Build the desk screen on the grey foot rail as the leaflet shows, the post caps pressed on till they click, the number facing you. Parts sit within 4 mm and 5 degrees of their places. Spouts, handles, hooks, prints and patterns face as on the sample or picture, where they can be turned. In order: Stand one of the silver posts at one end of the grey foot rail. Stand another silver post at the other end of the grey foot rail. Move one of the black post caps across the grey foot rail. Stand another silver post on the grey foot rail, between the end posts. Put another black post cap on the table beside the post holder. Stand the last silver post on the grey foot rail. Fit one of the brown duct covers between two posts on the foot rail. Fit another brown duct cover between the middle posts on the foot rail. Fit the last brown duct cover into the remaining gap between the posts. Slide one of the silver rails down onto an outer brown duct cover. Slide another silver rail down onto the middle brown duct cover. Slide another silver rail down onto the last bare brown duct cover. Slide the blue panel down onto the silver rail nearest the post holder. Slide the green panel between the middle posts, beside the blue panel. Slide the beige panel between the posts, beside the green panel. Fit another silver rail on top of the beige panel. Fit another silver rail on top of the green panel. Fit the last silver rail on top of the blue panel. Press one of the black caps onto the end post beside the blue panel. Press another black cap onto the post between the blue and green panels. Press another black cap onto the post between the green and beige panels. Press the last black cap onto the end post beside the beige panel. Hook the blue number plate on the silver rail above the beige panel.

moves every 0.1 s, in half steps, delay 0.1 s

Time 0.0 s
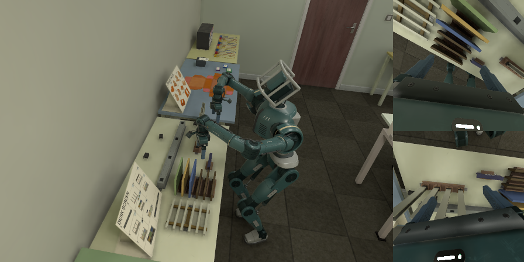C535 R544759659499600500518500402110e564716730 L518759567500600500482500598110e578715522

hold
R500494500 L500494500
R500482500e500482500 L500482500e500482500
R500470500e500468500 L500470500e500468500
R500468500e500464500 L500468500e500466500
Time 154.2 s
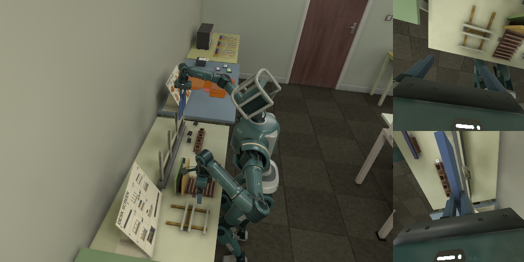C535 R486731679499600499401500516012e556701689 L517746476500600500516500599110e572724437

R480488589
R482498575
R488512550
R492518526502500499500
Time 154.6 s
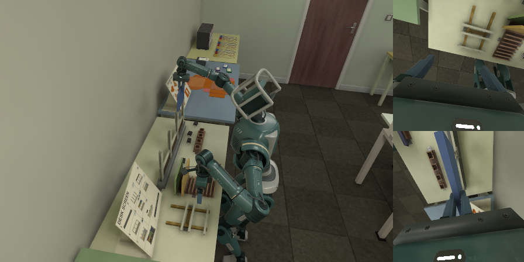C535 R482728699499600499401499516012e551699685 L517746476500600500516500599110e572724437

R495514509
hold
hold
hold
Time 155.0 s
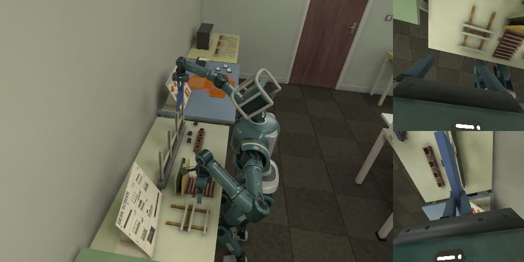C535 R481731702500600500401500516012e550700684 L517746476500600500516500599110e572724437

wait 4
R500500500
R500506500
R500510500
R500512500
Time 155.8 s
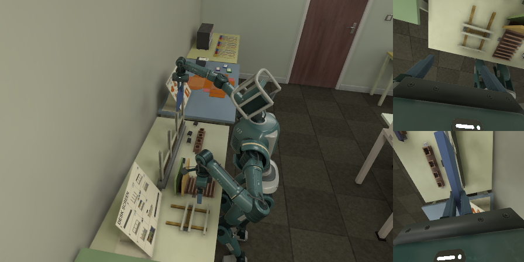C535 R481731702500600500401500516012e550700685 L517746476500600500516500599110e572724437

R502510499
R502508499
hold
hold
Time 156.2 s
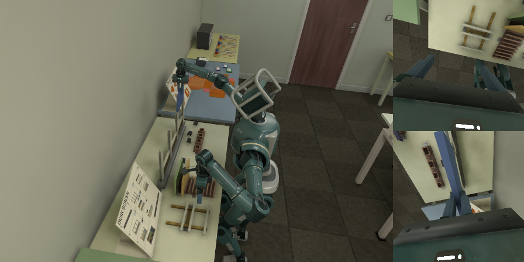C535 R481734702500600500401500516012e551701686 L517746476500600500516500599110e572724437

hold
R500516500
R500536500
R500556500
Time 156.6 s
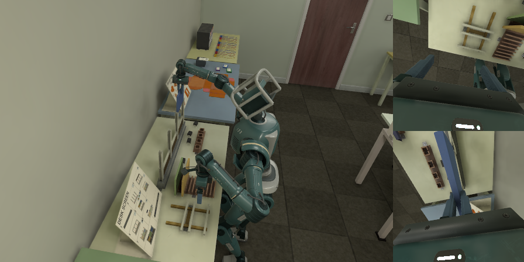C535 R481736702500600500401500516012e551702686 L517746476500600500516500599110e572724437

R500568500
R500574500
R500574500
R500576500
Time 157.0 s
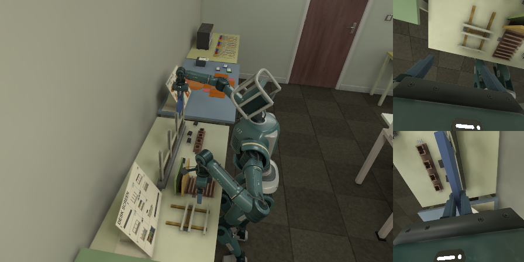C535 R481751702500600500401500516012e554708690 L517746476500600500516500599110e572724437

R500574500
R500566500
R500554500
R500540500
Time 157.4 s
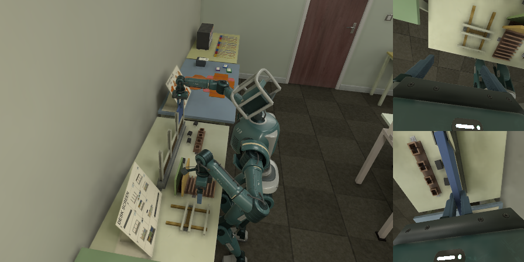C535 R481767702500600500401500516012e555715692 L517746476500600500516500599110e572724437

R500526500
R500512500
R500502500
hold
hold
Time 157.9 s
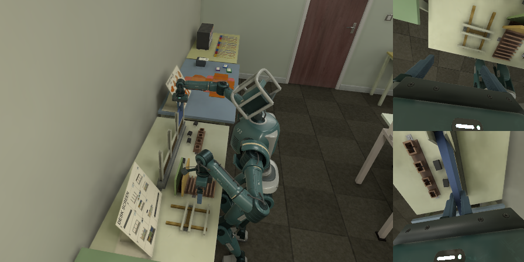C535 R481771702499600500401499516012e555717693 L517746476500600500516500599110e572724437

R500502500500500500514
hold
hold
hold
hold
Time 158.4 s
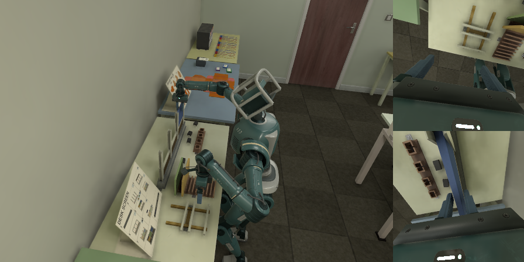C535 R481772702499600500401499516026e555717693 L517746476500600500516500599110e572724437

R500500500
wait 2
R500476500
R500452500
R500434491
R500430478500500500503e499466494
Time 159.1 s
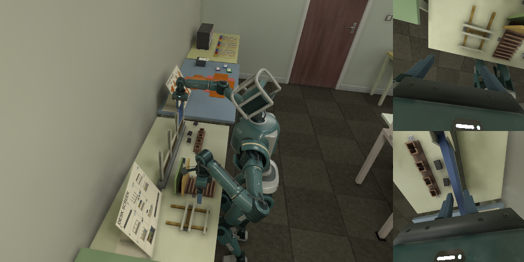C535 R481767702499600500401499516026e555716692 L517746476500600500516500599110e572724437

R502438448
R503456419
R505478400
R507494393
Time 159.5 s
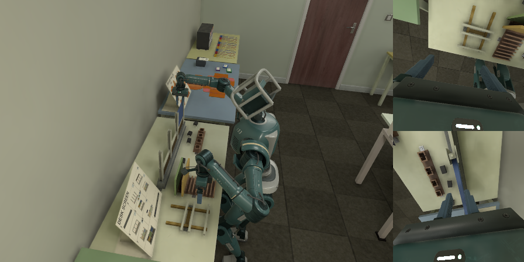C535 R481754691499600500401499516029e556710692 L517746476500600500516500599110e572725437

R505504389
R504510387
R504516387e475492481
R505518389
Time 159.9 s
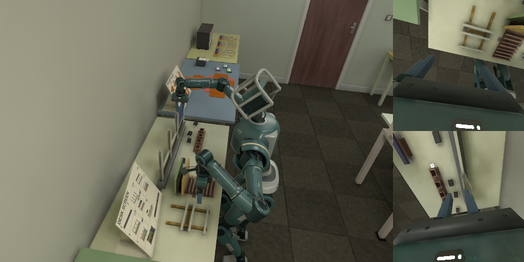C535 R482754667499600501401499516029e553709690 L517746476500600500516500599110e572725437

R505518389
R505518389
R506518391
R506518391
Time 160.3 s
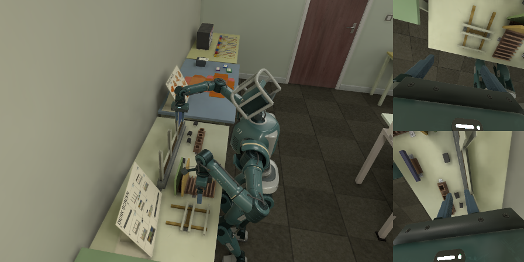C535 R483758643499600500401499516029e546708684 L517746476500600500516500599110e572725437

R503518390
R503520390e452494441
R503520390
R506518391
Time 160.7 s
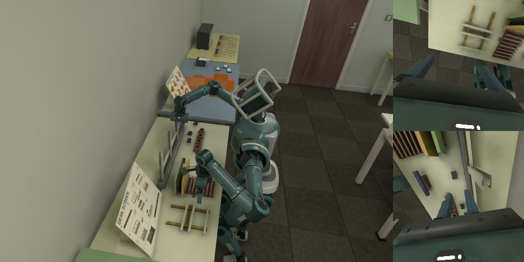C535 R484762619499600500401499516029e536708673 L517746476500600500516500599110e572724437

R506522391
R504526392
R503534394
R505540398
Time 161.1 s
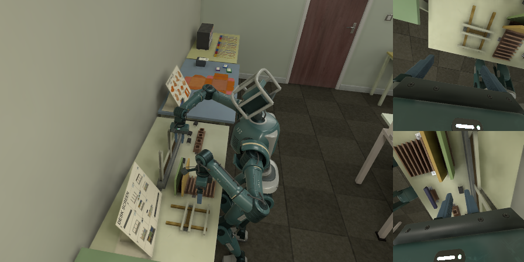C535 R485767595499600500401499516029e526709657 L517746476500600500516500599110e572724437

R506554406
R504568416
R502586439
R500596462
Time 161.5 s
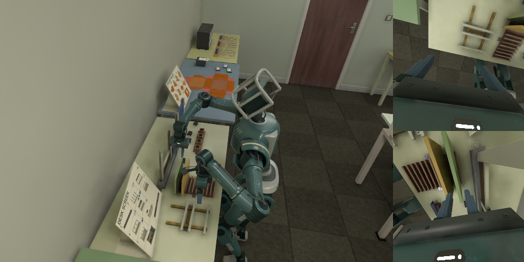C535 R485778574499600500401499516029e521715640 L517746476500600500516500599110e572724437

R501592484
R500578496
R500558500
R500538500
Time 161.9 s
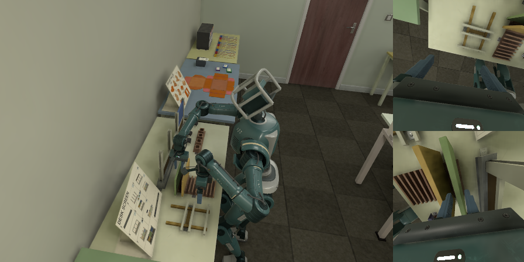C535 R485798569499600500401499516029e519726634 L517746476500600500516500599110e572724437

R499518503
hold
R500500500
hold
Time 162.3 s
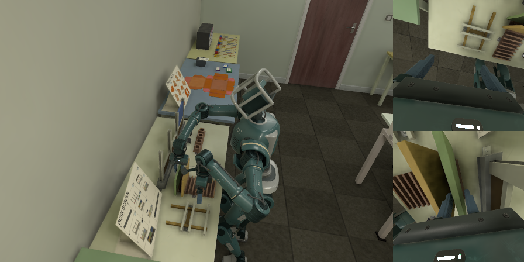C535 R486803569499600500401499516029e519728633 L517746476500600500516500599110e572724437

hold
hold
R500498500500500500471
hold
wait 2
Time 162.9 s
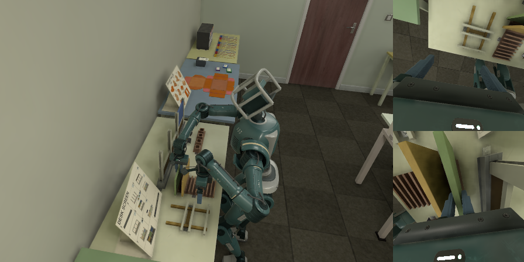C535 R486803569499600500401499516012e519728633 L517746476500600500516500599110e572724437

hold
hold
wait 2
R500478500e498480501
R500452500 Le500500500
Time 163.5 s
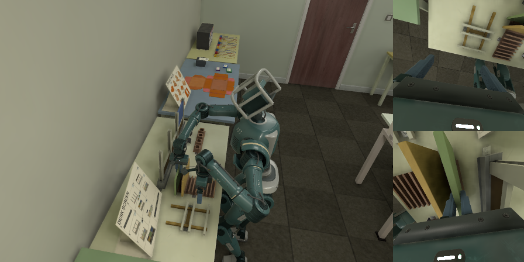C535 R486803569499600500401499516012e519728633 L517746476500600500516500599110e572724437

R499422503
R498402510
R497396521
R495394531
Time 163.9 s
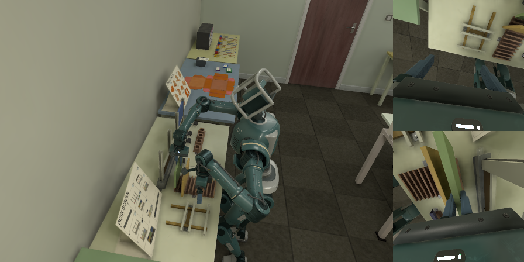C535 R485785571499600500401499516012e520718636 L517746476500600500516500599110e572724437

R492400544
R491406555
R487412566
R486418573
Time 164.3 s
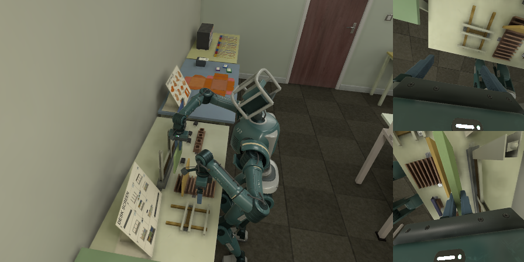C535 R484763581499600500401499516012e523708644 L517746476500600500516500599110e572724437

R485426580
R485432585
R483436590
R482440593
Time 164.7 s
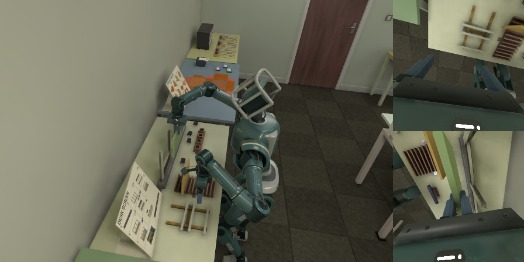C535 R480747599499600500401499516012e528701655 L517746476500600500516500599110e572724437

R482444593
R482444593
R483446595
R484450596
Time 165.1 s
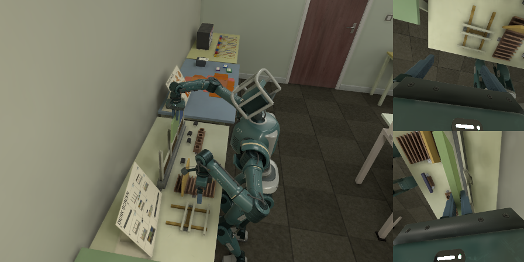C535 R477735620499600500401499516012e534698664 L517746476500600500516500599110e572724437

R482456597
R483464595
R485484580
R488506563
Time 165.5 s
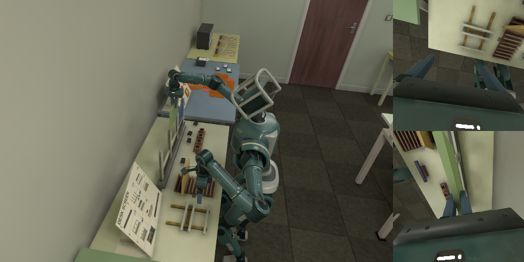C535 R473726640499600499401499516012e538696669 L517746476500600500516500599110e572724437

R492520539
R497524517
R500516504
hold
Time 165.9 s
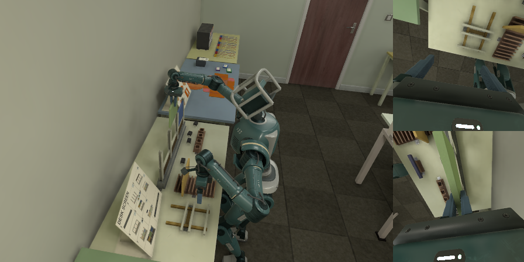C535 R472730648499600500401499516012e539698673 L517746476500600500516500599110e572724437

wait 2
R500500500
R502504499
R502508499
R500510500
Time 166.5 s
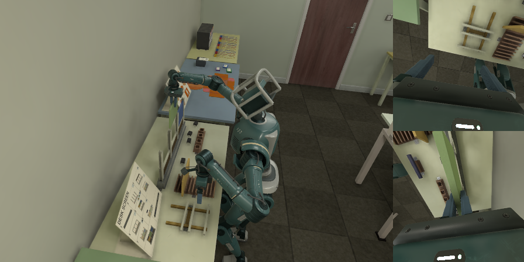C535 R472731648499600500401499516012e539698673 L517746476500600500516500599110e572724437

R500512500
R499512498
R499510498
R500508500
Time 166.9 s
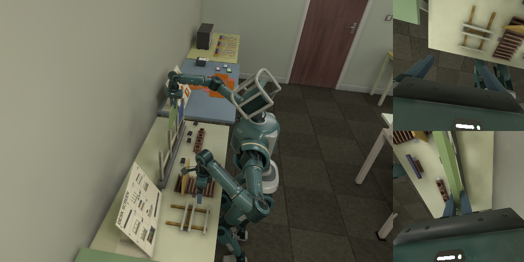C535 R472734647499600500401499516012e540700674 L517746476500600500516500599110e572724437

R500504500
hold
hold
R500516500
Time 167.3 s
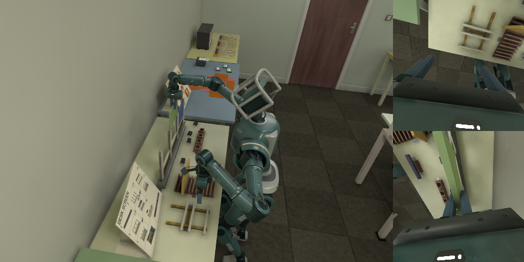C535 R472735647499600500401499516012e540700674 L517746476500600500516500599110e572724437

R500536500
R500558500e503518512
R498568501
R500574500
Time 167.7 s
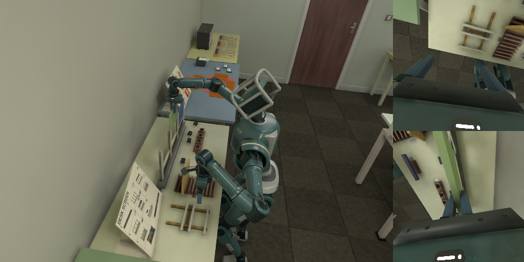C535 R472744647499600500401499516012e540703676 L517746476500600500516500599110e572724437

R501576502
R501576502
R500574500
R500566500
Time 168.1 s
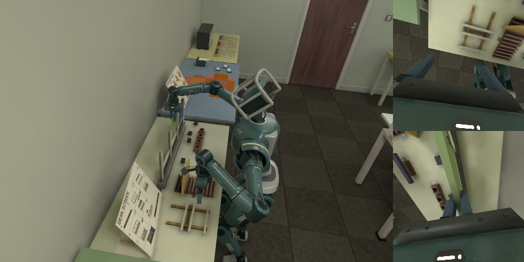C535 R472761648499600500401499516012e540710679 L517746476500600500516500599110e572725437

R500556500
R500540500
R500526500
R500512500
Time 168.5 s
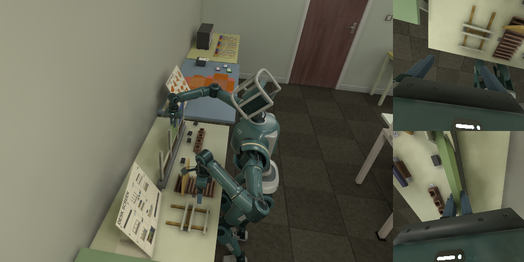C535 R472772648499600500401499516012e540715680 L517746476500600500516500599110e572725437

hold
hold
R500502500499500498514
hold
hold
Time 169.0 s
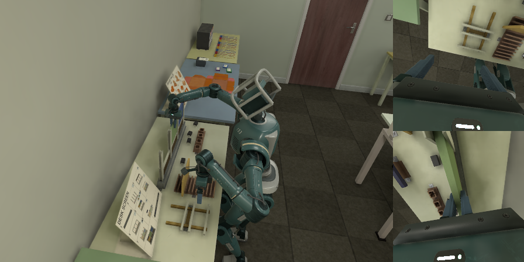C535 R472773648499600500401499516012e540716680 L517746476500600500516500599110e572725437

hold
hold
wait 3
R500478500
R500454500
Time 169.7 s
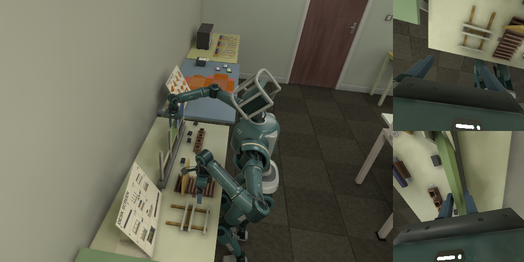C535 R472773648500600500401500516026e540716679 L517746476500600500516500599110e572725437

R500434496
R503430488500500500503
R510438466
R519456442e496470487
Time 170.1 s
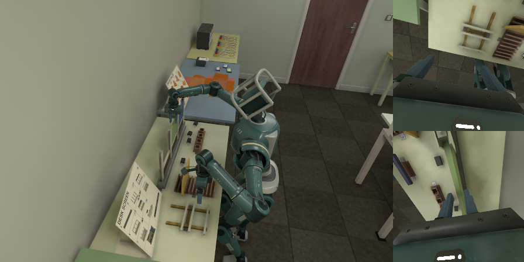C535 R472761647500600500401500516029e540711679 L517746476500600500516500599110e572725437

R526478419
R530494406
R531508399
R532516400500500500500
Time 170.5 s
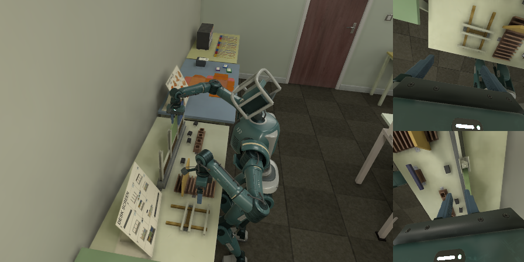C535 R477755630500600500401500516029e538707675 L517746476500600500516500599110e572724437

R530522401
R531524403
R531526403
R530528404
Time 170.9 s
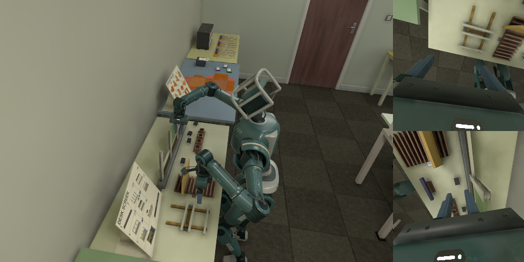C535 R484759608499600500401499516029e532707666 L517746476500600500516500599110e572724437

R530534404e472500442
R530540406e473506440
R529544411
R527552416
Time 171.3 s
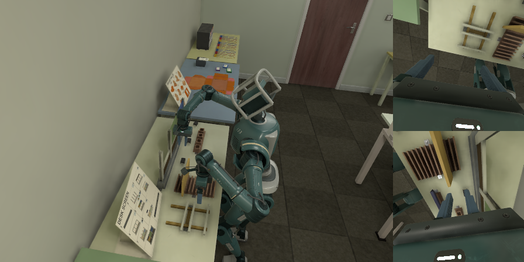C535 R490766587499600500401499516029e525708654 L517746476500600500516500599110e572725437

R523564423
R522578434
R514588456
R508592474
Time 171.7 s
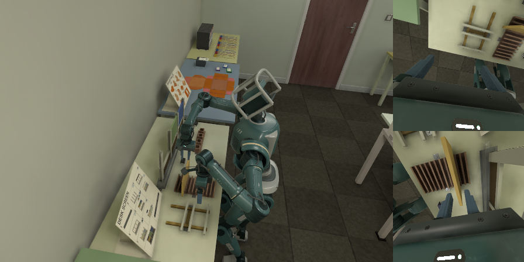C535 R496780571500600500401500516029e521715641 L517746476500600500516500599110e572725437

R504584489
R501570497
R498552501
R500534500
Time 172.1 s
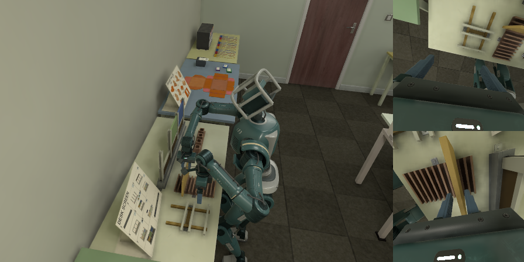C535 R497798567500600500401500516029e519725636 L517746476500600500516500599110e572725437

R500516500
hold
hold
R500500500500500500471
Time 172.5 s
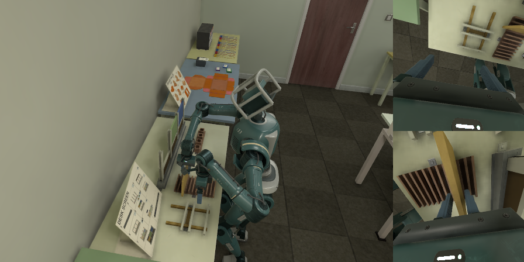C535 R497803567499600500401499516029e519727636 L517746476500600500516500599110e572725437

hold
hold
hold
hold
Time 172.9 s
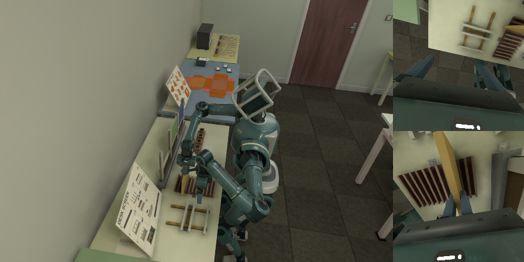C535 R497803567499600500401499516012e519727636 L517746476500600500516500599110e572725437

hold
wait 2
R501478502
R499452503
R496422502
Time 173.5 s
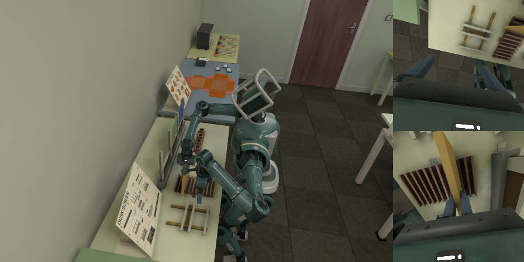C535 R497800567499600500401500516012e519727636 L517746476500600500516500599110e572725437

R493402503
R485394510
R479394517
R471396523
